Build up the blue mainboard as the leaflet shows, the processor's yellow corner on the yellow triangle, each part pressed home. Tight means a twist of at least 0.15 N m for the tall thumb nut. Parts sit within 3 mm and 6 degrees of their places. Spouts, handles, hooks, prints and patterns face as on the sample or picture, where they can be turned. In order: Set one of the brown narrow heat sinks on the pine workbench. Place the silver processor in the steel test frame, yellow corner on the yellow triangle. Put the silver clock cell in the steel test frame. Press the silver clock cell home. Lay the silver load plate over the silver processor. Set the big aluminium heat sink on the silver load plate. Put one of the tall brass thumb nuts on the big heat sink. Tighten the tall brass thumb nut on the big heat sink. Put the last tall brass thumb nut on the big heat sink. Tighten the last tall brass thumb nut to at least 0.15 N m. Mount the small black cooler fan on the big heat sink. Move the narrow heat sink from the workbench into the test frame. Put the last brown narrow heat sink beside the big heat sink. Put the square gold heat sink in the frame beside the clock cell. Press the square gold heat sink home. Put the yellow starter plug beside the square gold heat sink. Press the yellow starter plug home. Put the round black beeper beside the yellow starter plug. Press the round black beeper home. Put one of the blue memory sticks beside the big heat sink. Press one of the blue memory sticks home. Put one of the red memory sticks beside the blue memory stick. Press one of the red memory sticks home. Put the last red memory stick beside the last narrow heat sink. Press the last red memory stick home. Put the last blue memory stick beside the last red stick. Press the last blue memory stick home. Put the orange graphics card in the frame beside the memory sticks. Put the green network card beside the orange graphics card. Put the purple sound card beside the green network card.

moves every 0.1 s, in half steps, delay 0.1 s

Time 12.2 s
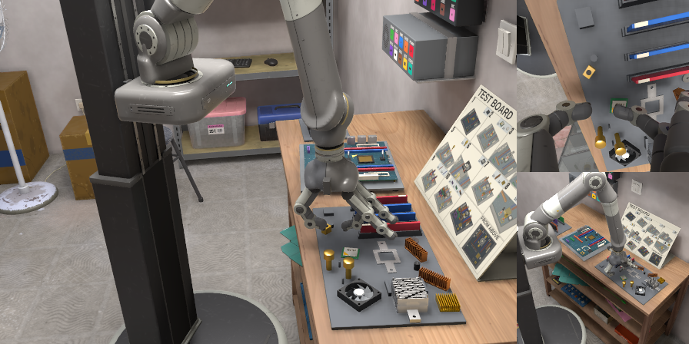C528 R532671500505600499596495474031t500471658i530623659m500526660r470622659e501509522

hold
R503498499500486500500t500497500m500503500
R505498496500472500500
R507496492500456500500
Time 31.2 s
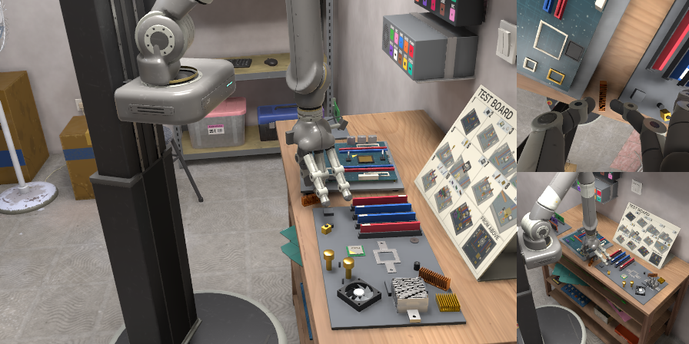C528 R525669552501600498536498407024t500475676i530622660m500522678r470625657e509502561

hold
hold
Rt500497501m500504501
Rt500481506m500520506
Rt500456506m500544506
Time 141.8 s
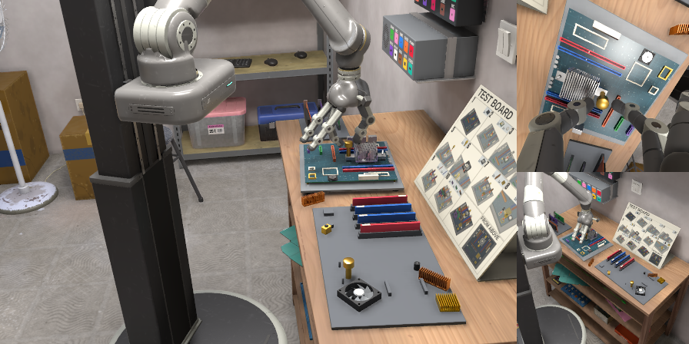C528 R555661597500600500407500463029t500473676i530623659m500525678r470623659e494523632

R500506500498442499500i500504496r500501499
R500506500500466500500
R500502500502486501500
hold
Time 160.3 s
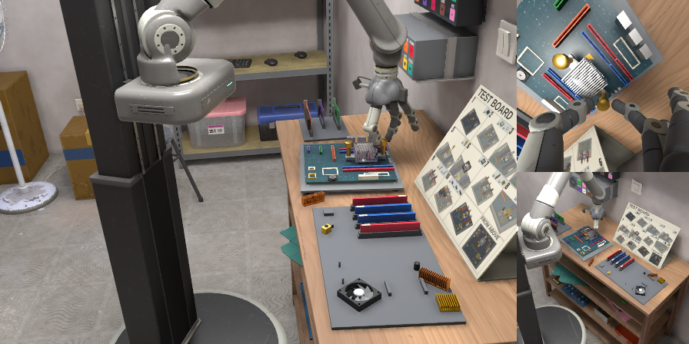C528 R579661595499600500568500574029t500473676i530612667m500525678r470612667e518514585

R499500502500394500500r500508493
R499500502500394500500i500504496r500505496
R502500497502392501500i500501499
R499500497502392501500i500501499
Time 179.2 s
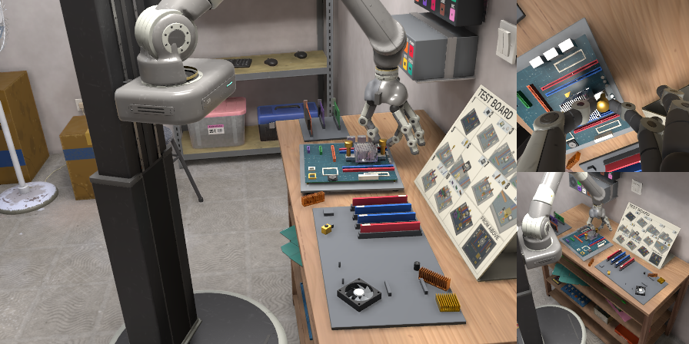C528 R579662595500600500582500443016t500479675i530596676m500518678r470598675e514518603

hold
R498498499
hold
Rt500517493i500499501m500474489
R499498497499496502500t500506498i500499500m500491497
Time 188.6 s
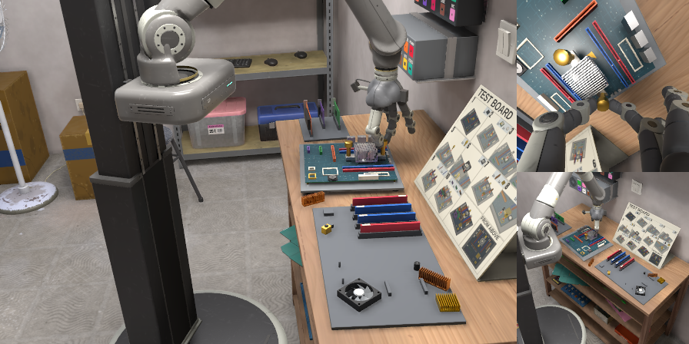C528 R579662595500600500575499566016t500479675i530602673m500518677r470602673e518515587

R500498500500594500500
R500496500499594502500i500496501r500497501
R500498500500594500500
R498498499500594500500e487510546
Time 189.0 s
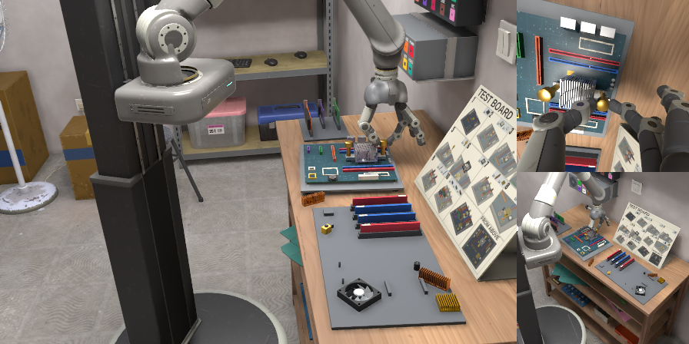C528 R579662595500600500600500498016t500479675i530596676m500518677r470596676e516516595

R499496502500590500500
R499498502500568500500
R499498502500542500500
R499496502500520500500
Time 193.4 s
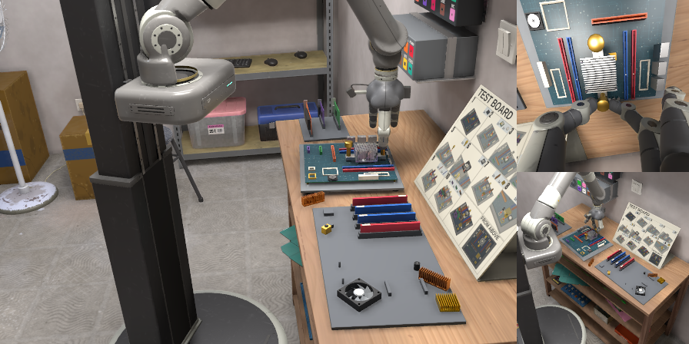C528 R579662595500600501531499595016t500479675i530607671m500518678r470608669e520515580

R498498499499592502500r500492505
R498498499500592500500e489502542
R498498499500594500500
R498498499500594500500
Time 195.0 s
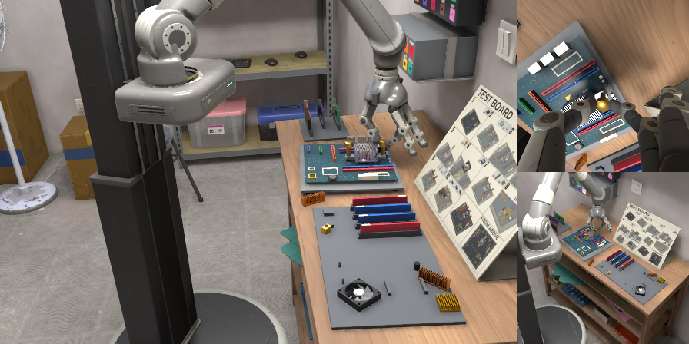C528 R579662595500600500579500439017t500479675i530604673m500519678r470598675e514519604

R498490499501478498500t500498500i500499501m500502500r500501500e498492496
R500492500500444500500t500497500i500496502m500503500
R500498500499410502500t500496500m500503500
R501502498500396500500t500497500i500501500m500504500r500503498
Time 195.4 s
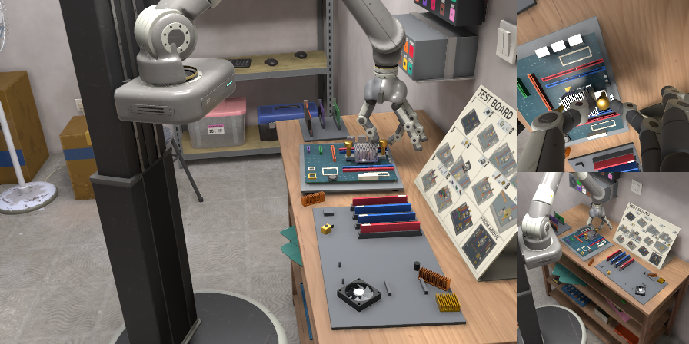C528 R579661595500600500594500467023t500476676i530601674m500522678r470599675e514517602

R501500498500394500500r500505498
R498498499500394500500t500499500i500514491r500514491
R499500502500394500500t500499500i500512492r500517488
R500500500502394501500t500499500i500517488r500513490
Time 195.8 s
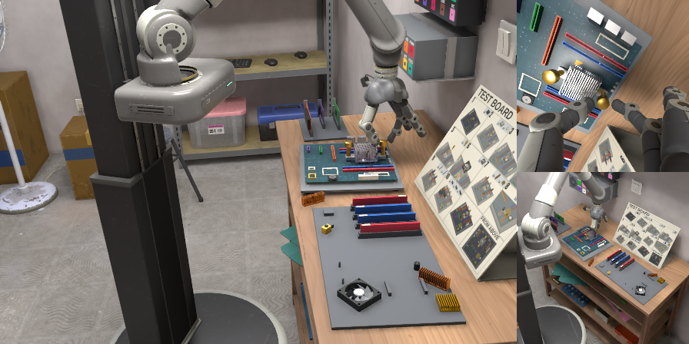C528 R579661595500600500588500547028t500474676i530608670m500525678r470608670e517515592

R501498498502396501500t500499500i500513490r500513490
R501498498500396500500t500499500i500509492r500508494e507500465
R500500500500394500500
R498500499500394500500i500503497r500505495
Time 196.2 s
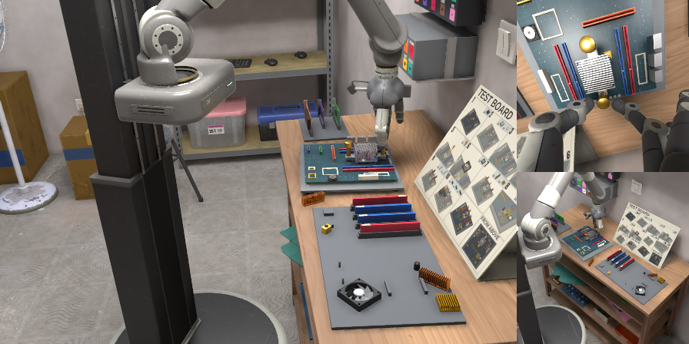C528 R579661595500600500525500597029t500473676i530622659m500525678r470619662e519514582

R499500497500396500500r500505495
R501500498500396500500
R500500500500400500500
R500504500499422502500
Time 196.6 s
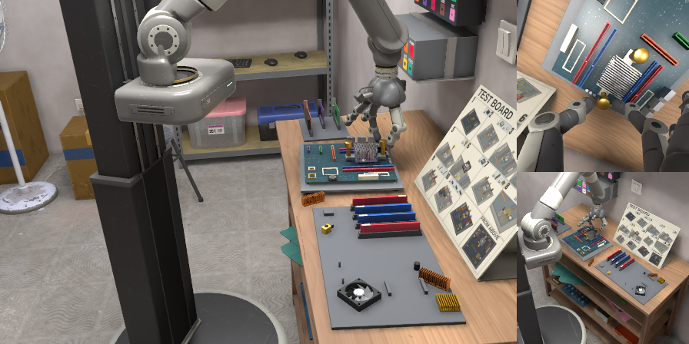C528 R579661595500600500446500584030t500473676i530624657m500525678r470624657e521515573

R500508500501448503500
R499506502502474501500
hold
hold
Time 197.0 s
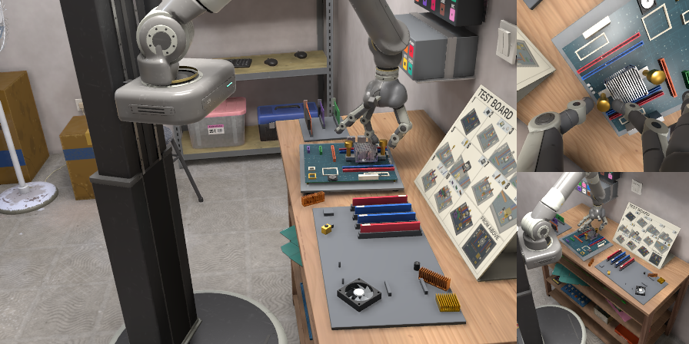C528 R579662595499600500420500561030t500473676i530624657m500525678r470625657e522517568

hold
hold
hold
R500500500500502500500t500508500m500491500
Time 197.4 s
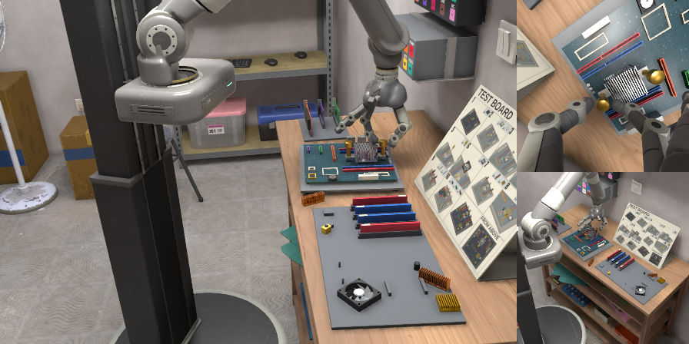C528 R579662595499600500421500561030t500473676i530624657m500525678r470625657e522517568

R500500500500506500500t500502500m500497499r500500501
R500500500500514500500t500509497i500496504m500486495r500496503
R500498500500524500500t500505500i500501500m500499500r500500501e496496519
R500498500498556499500t500501500m500499500
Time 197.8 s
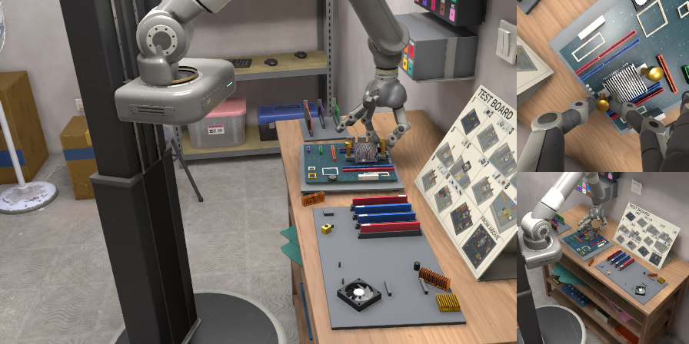C528 R579662595499600500428499570019t500477675i530623658m500520677r470622659e522517570

R501498498498590499500t500508497i500499501m500486495r500498502
R498500499500604500500t500516493i500495505m500473488r500493506
R501500498500606500500t500521491i500491507m500467484
R501498498498606499500i500491507r500492506
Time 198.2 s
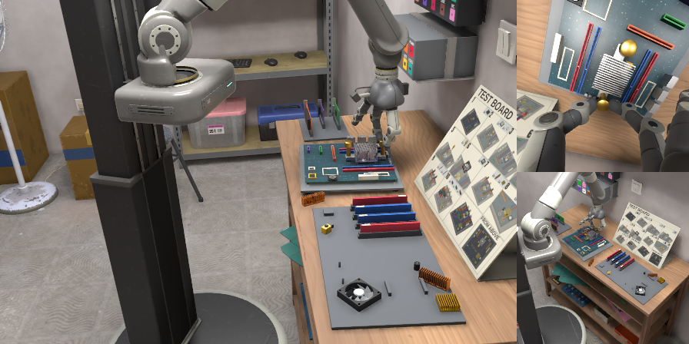C528 R579662595499600500485500599017t500479675i530620661m500519677r470620661e521516576

R501498498498606499500i500492506r500492506
R501498498500606500500i500492505m500468484r500492506
R501498498500606500500i500492505r500492505
R501498498498606499500i500492505r500492505e488502551
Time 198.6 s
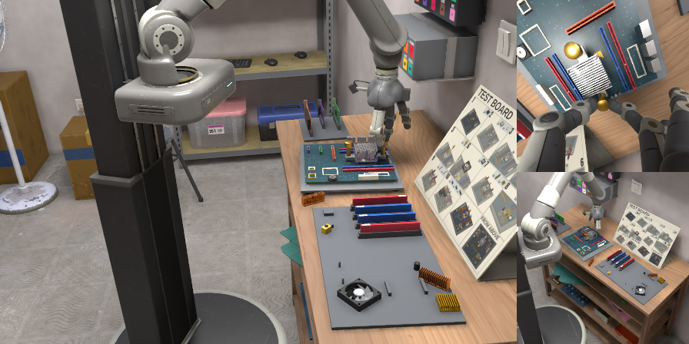C528 R579662595499600500563500578016t500480675i530610669m500519677r470611668e519515584

R501498498498606499500i500492505r500492505
R499498497498606499500i500492505r500492505
R499498497500606500500
R499498497500606500500
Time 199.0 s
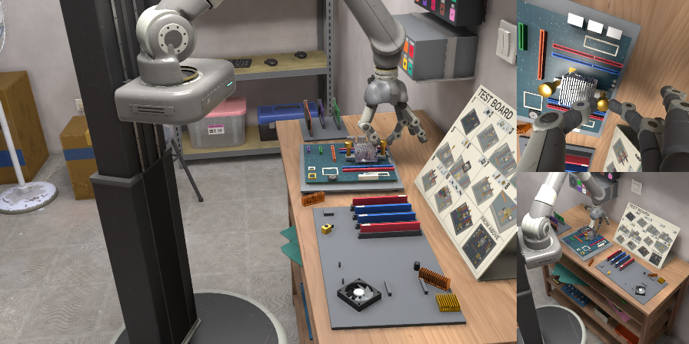C528 R579662595500600500600500506016t500479675i530601674m500518677r470601674e516516595

R499498497498602499500
R499498497498576499500e490512540
R499498497500546500500
R499498497500522500500
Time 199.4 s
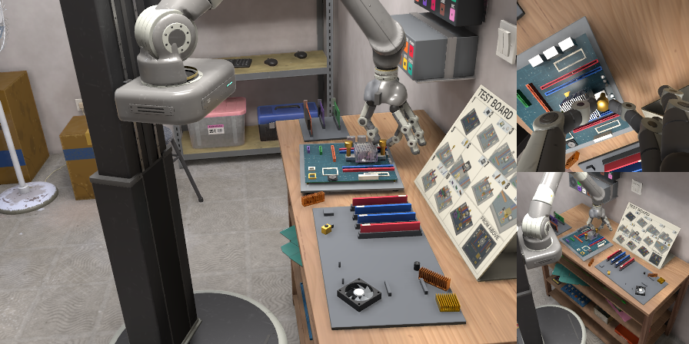C528 R579662595500600500583500444016t500479675i530599675m500518677r470599675e514519604

hold
hold
Rt500515494i500500499m500476489
R500498500t500505498i500500499m500491497
Rt500499500i500501500m500501500
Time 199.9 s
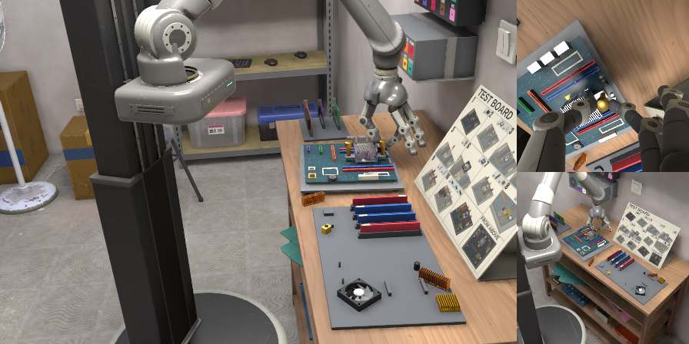C528 R579662595500600500579500439017t500479675i530598675m500518677r470599675e514519605

Rt500498500i500501500m500502500
Rt500497500m500503500
Rm500503500
Rt500498500
R498500499i500503498r500503498
R498500499500498500500t500498500i500514491m500502500r500514491
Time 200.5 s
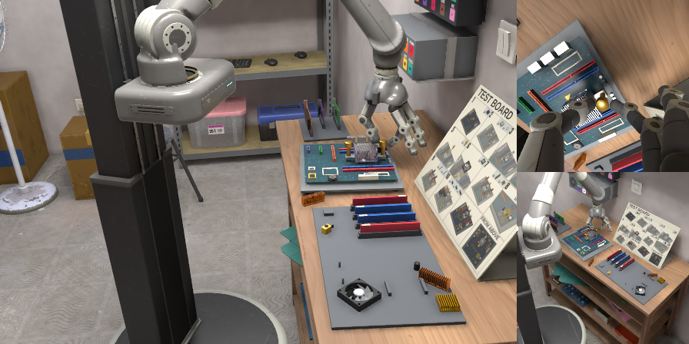C528 R579662595500600500579500439025t500475675i530599675m500523677r470599675e514519605

R500496500500490500500i500519487r500515490
R500492500499478502500m500502500r500516489
R500494500500450500500t500499501i500513490r500514490
R500498500502422501500i500508494r500510492
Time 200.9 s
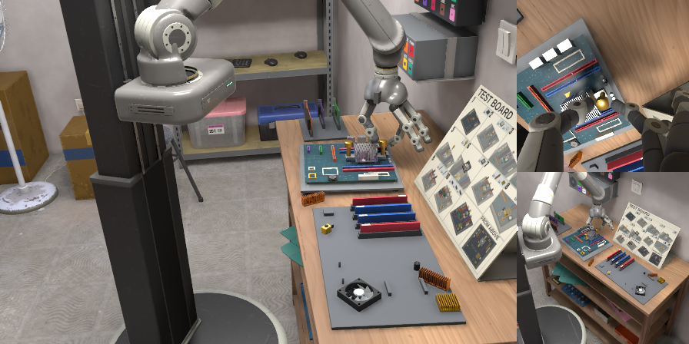C528 R579661595500600499584500446028t500473675i530615664m500524677r470613666e514518604

R498500499502412501500i500506495r500506495
R500500500500414500500i500503497r500503497
R500502500500430500500
R500506500500452500500
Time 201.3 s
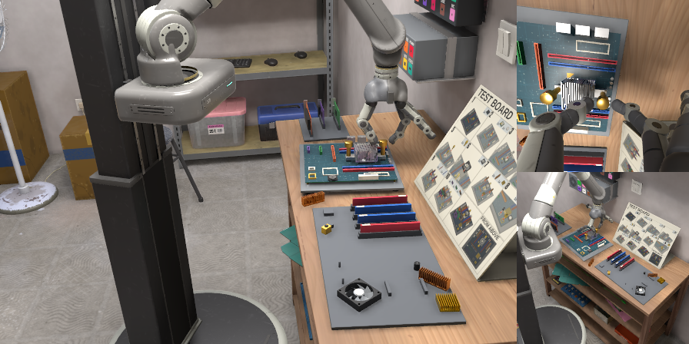C528 R579661595500600500600500507029t500473676i530623658m500525678r470623658e516516596

R501506498500476500500
Ri500501500
hold
hold
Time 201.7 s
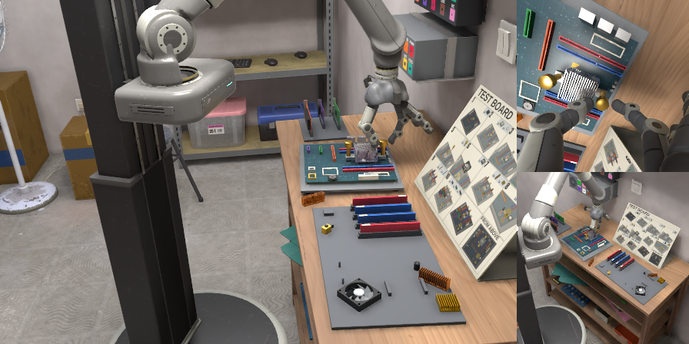C528 R579662595500600500595500530029t500473676i530625657m500525678r470624657e517516593

R500500500500500500500t500505500m500497501
Rt500512500m500489501
Rt500508499m500489500
Rt500501500m500494500
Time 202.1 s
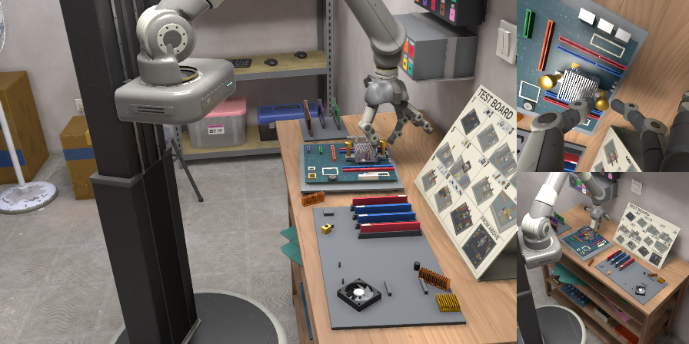C528 R579662595500600500595500530023t500476676i530625657m500522678r470624657e517516593

Rt500507497m500490496r500499501
R500500500t500519492i500496503m500474487r500495504
Rt500530486i500492506m500460477r500493506
Rt500532484i500492506m500457474r500492506
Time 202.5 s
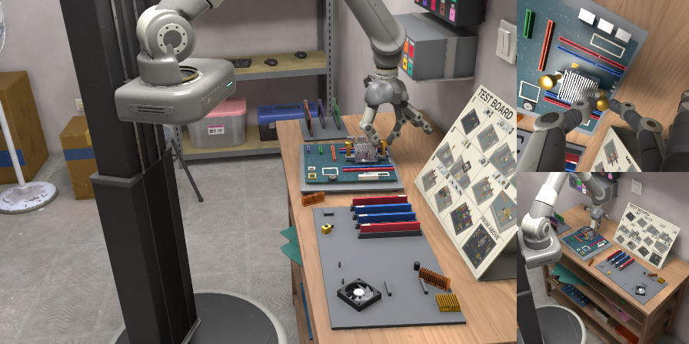C528 R579662595500600500595500530016t500479676i530621660m500518678r470621660e517516593

R500498500500502500500i500492506r500492506
R500498500500512500500i500492506r500492506
R500498500500522500500t500530485i500492505r500492505
R500498500500528500500i500492505r500492505e496504519
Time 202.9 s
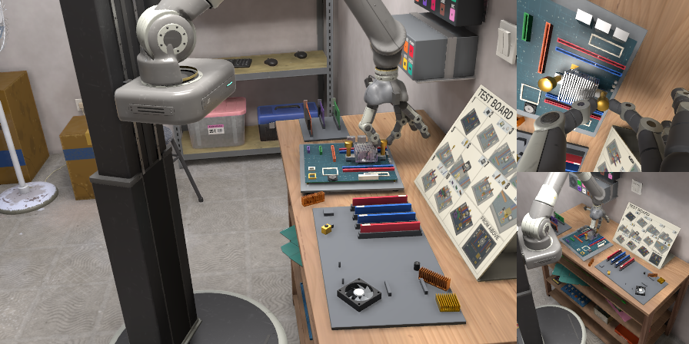C528 R579662595500600500598500522016t500479676i530611667m500518678r470611667e517516594

R500498500500532500500i500492505r500492505
R500498500500532500500i500492505r500492505
R500498500500532500500i500492505r500492504
R500498500499532502500i500492504r500491504
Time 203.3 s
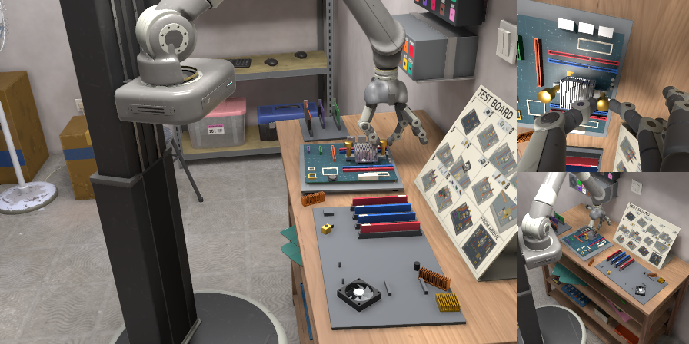C528 R579662595500600500600500498016t500479676i530602673m500518678r470601673e516517597

R500498500499532502500
R499498502500532500500
R500498500500532500500i500497501r500498501
R500498500500532500500
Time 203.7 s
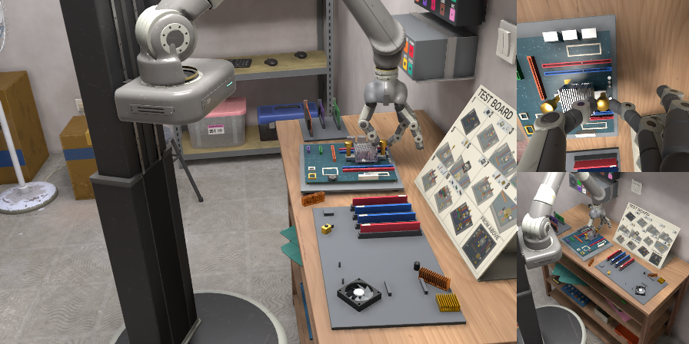C528 R579662595500600500597500478016t500479676i530596676m500518678r470595675e515517599

R499498502500532500500
R500500500500498500500
hold
hold
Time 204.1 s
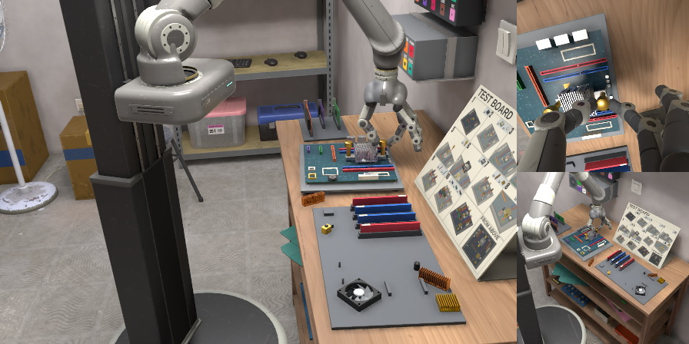C528 R579662595500600500595500470016t500479676i530594676m500518678r470595676e515518601

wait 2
Rt500527487m500460478
Rt500513495m500481492
Rt500499500m500500501
Rt500498500m500501500
Rt500497500m500502500
Rt500497499m500503499
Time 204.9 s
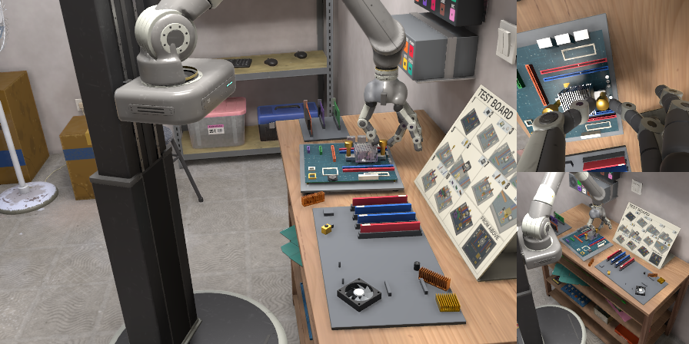C528 R579662595500600500595500470021t500476676i530594676m500520679r470595676e515518601

Rt500495499i500511494m500506499r500511495
Rt500496500i500520489r500517491
Rt500498500i500520489m500503500r500521488
Ri500515490r500518488
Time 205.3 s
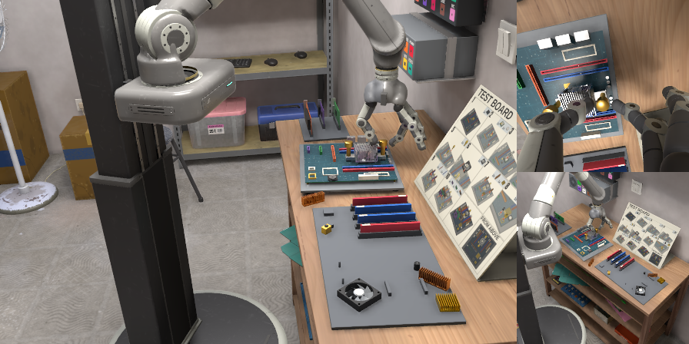C528 R579662595500600500595500470030t500472676i530608669m500525678r470607670e515518601

Ri500512491r500513490
R498496499500494500500i500509493r500508493
R500492500500484500500i500506495
R500494500500458500500r500503498
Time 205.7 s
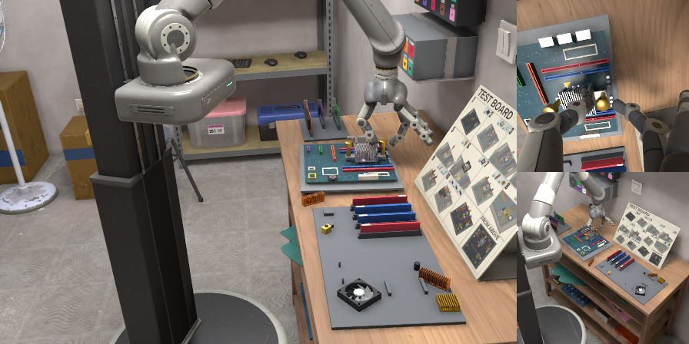C528 R579661595500600500596500474030t500472676i530623658m500526678r470622659e515517600

R500496500500428500500
R500498500500414500500i500503497
R500498500502412501500
R500502500502424501500
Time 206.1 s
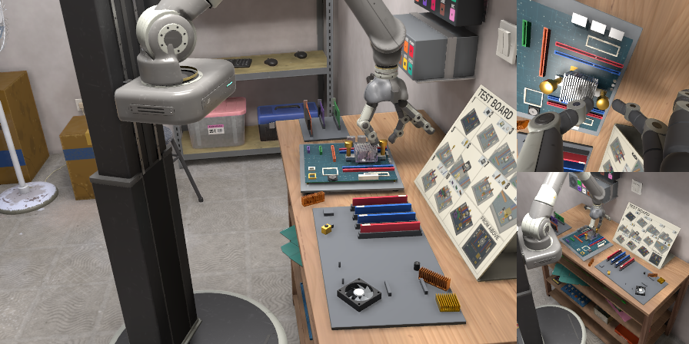C528 R579661595500600500596500529030t500472676i530621660m500526678r470625657e516515594

R500506500500444500500i500505496
R500506500500468500500
Ri500503497
hold
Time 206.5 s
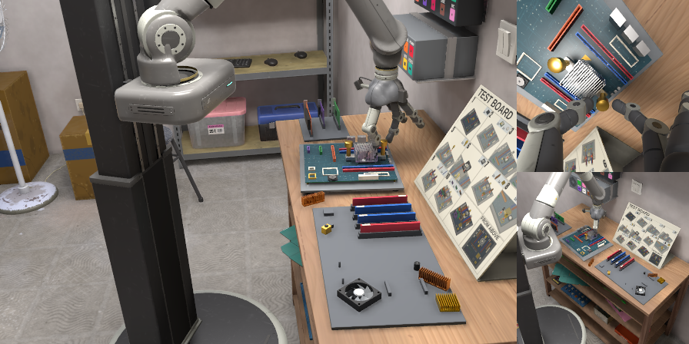C528 R579662595500600500579500561030t500472676i530625657m500526678r470625657e518515588

hold
Rt500505500m500495500
Rt500511500m500488500
Rt500511500
Rt500504499i500498502m500493498r500499501
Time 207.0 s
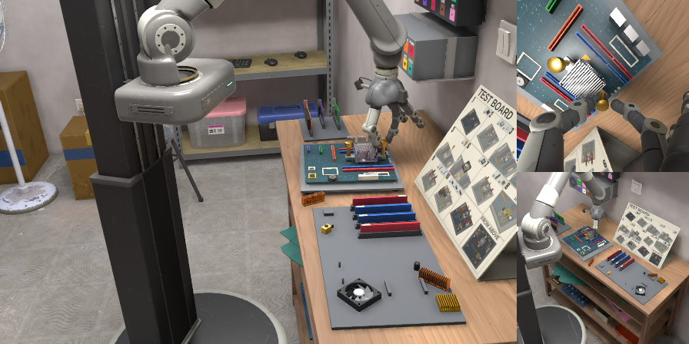C528 R579662595500600500579500561020t500477676i530625656m500520678r470625657e518515588

Rt500513494i500493506m500479490r500496503
Rt500523488m500464479r500493506
R500500500500502500500t500527486i500492506m500459476r500493506
R500498500500514500500t500529486i500492506m500458476r500492506
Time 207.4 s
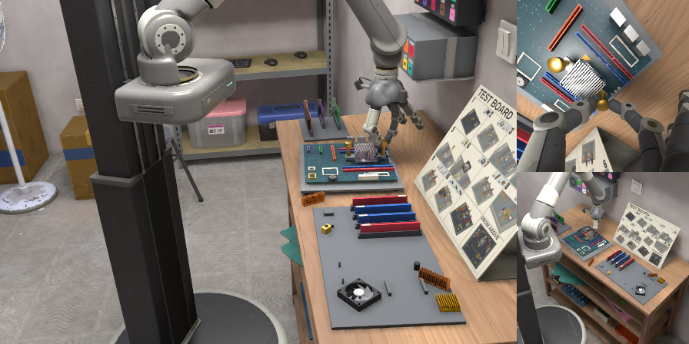C528 R579662595499600500580500561017t500479675i530620661m500518677r470621660e518515588

R500498500500532500500i500492506r500492506
R500498500500560500500i500492505r500492506e491502530
R500498500500582500500i500492505r500492505
R499498502500592500500i500492505r500492505
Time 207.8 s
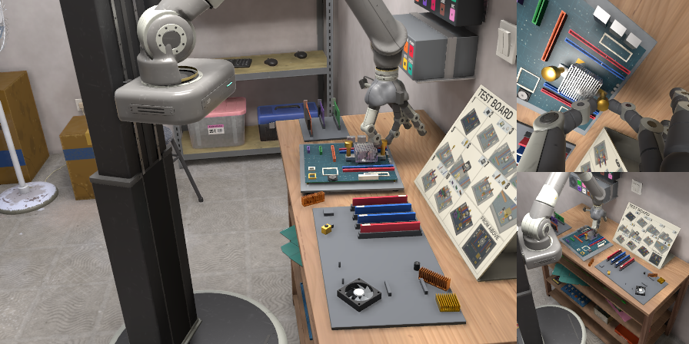C528 R579662595500600500593500538015t500479675i530611668m500518677r470612667e517516592

R499498502500584500500i500492505r500495503
R500498500500552500500i500492505r500495503
R500498500500526500500i500493504r500495502
R499498497497516501500
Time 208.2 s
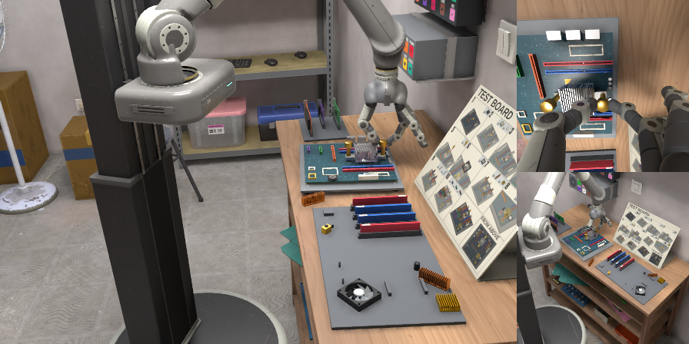C528 R579662596500600501599500483016t500479675i530601673m500518677r470604672e516517598

R499498497497512501500i500498501r500497501
R498498496500512500500i500499500r500495502
R499498495500512500500
hold
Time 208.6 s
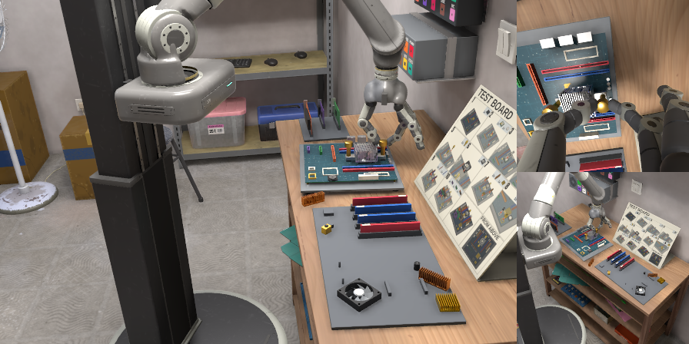C528 R579662596500600500596500473015t500480675i530597676m500518677r470599674e515517600

Ri500498501r500498501
hold
hold
R498500499500500500500
hold
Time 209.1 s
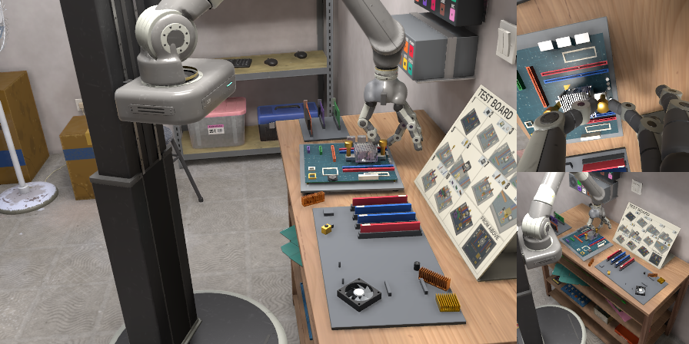C528 R579662596500600500596500471015t500480675i530595677m500518677r470595676e515518600

hold
hold
R500500500500500500500
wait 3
Rt500523489m500464481
Rt500510496m500484494
Rt500499500m500500501
Rt500498500m500502500
Rt500497500m500503500
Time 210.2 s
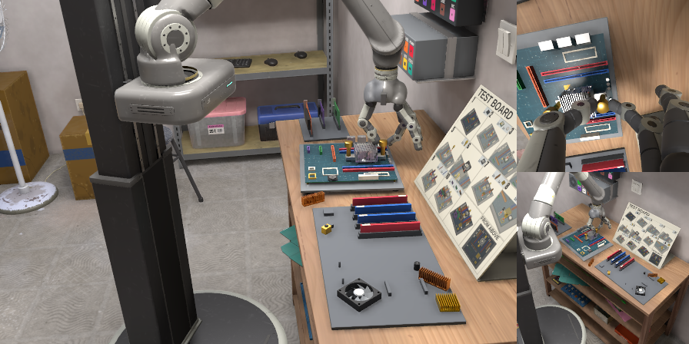C528 R579662596500600500596500471017t500479675i530595677m500519678r470595676e515517600

Rt500497500m500503500
Rt500497500m500503500
Ri500502499m500503500r500502499
Rt500498500i500515491r500515492
Rt500498500i500517491m500502500r500520489
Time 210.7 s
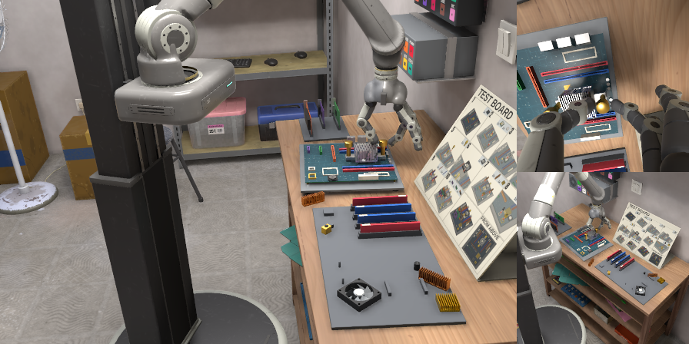C528 R579662596500600500596500471026t500475675i530598675m500524678r470598675e515518600

Ri500516490r500520488
R499494497500494500500i500515489m500501500r500515489
R499490495499482502500t500499500i500513490r500510492
R499492495499456502500r500507494
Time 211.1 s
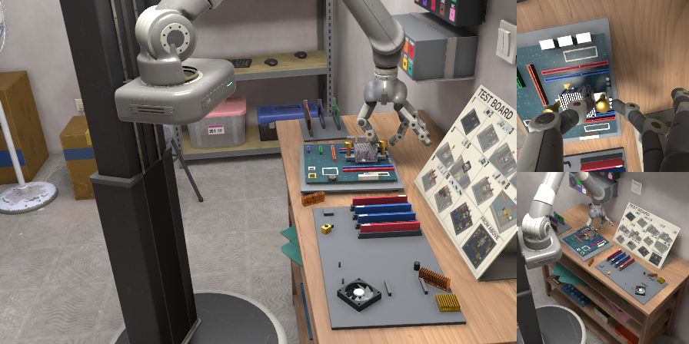C528 R579661596500600500597500475029t500473675i530616663m500525678r470619662e515517600

R499498497500428500500t500499501i500505496
R499500497500414500500r500502498
R498500499500412500500
R500502500502426501500i500502498r500501499
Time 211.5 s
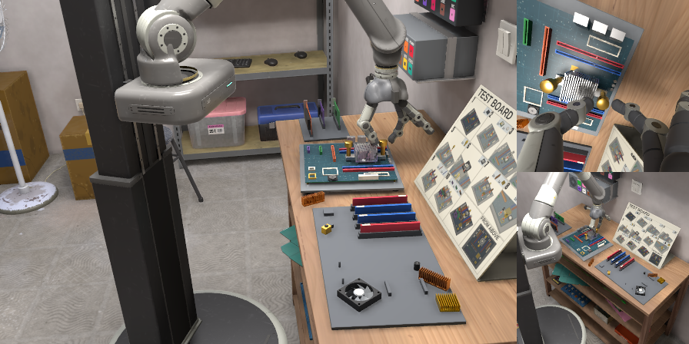C528 R579661595500600500595500530030t500472676i530623659m500525678r470624658e516515594

R500506500502446501500
R500504500500470500500
R498502499i500503497
hold
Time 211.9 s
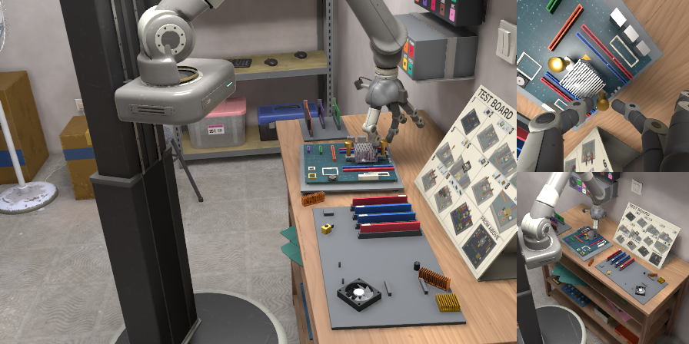C528 R579662595500600500579500561030t500472676i530623659m500525678r470624657e518515588

hold
Rt500503500i500502498m500498500
R500500500t500511500m500489500
Rt500506498i500502498m500492498r500499501
Rt500516494i500499501m500477491r500494505
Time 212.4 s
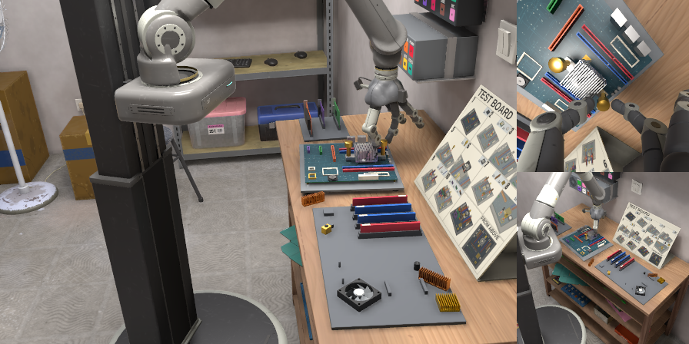C528 R579662595500600500579500561024t500476676i530622660m500523678r470624657e518515588

Rt500524489i500496503m500464481r500493506
Rt500528486i500493506m500459476r500492506
Rt500528486i500492506m500459476r500492506
R500496500500508500500i500492506m500459477r500492506
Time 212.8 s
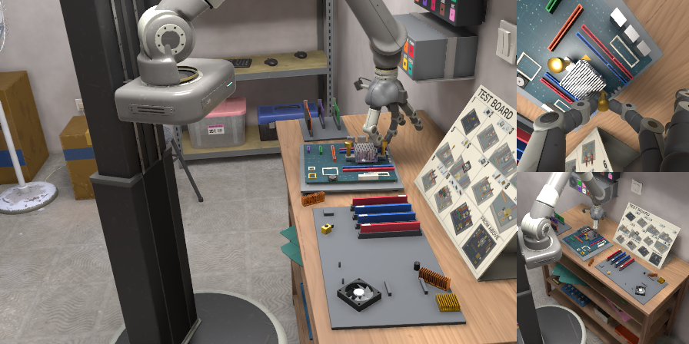C528 R579662595500600500579500561016t500480675i530618663m500519677r470618662e518515588

R500496500500522500500i500492505r500492505
R500496500500548500500i500493505r500492505
R500496500500578500500i500494504r500492505
R500498500500590500500i500495503r500492505e488506547
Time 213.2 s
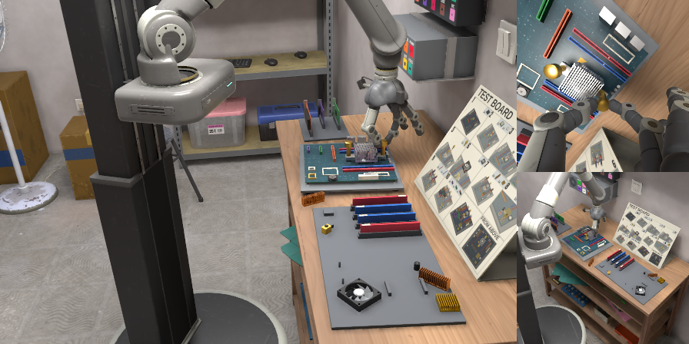C528 R579662595500600500590500544016t500480675i530608670m500519677r470608669e518516590

R500498500500592500500i500499500r500492505
R500498504500566500500i500499500r500493504
R500498507500534500500i500498501
R500498504500516500500i500495502
